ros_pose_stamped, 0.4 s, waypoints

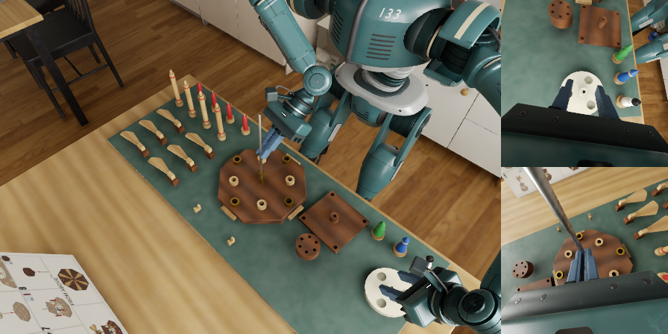R 472 7 147, 69 -13 -71, -18 -98 1, 4. L 487 405 74, -12 -61 -78, -98 19 1, 42. Base. Camera 864 421 833, -39 -46 -79, -72 69 -5
right_pose: {position: {x: 0.4719, y: 0.0074, z: 0.1474}, orientation: {x: 0.921, y: -0.080, z: 0.380, w: 0.040}}
right_gripper: {position: 0.0043}
left_pose: {position: {x: 0.4874, y: 0.4049, z: 0.0740}, orientation: {x: 0.602, y: -0.727, z: 0.206, w: 0.256}}
left_gripper: {position: 0.0421}
base: {forward: 0.0000, left: 0.0000, turn_left: 0.000}

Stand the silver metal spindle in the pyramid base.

right_pose: {position: {x: 0.4728, y: 0.0071, z: 0.1372}, orientation: {x: 0.920, y: -0.080, z: 0.381, w: 0.040}}
right_gripper: {position: 0.0004}
left_pose: {position: {x: 0.4874, y: 0.4048, z: 0.0739}, orientation: {x: 0.602, y: -0.727, z: 0.206, w: 0.256}}
base: {forward: -0.0003, left: -0.0003, turn_left: 0.000}
